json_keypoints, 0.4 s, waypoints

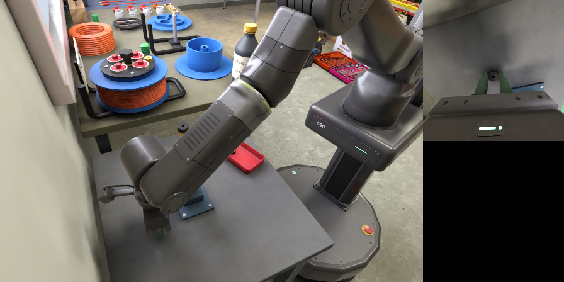R 709 -113 709, 0 0 -100, -40 -92 0, 23. Base. Camera 818 179 1265, -47 -55 -69, -78 62 4
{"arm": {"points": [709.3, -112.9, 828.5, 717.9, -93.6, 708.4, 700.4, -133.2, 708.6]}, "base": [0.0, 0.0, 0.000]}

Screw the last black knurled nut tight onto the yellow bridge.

{"arm": {"points": [694.8, -112.9, 943.0, 694.8, -103.2, 823.0, 695.5, -123.3, 823.0]}, "base": [0.1, 0.0, 0.000]}
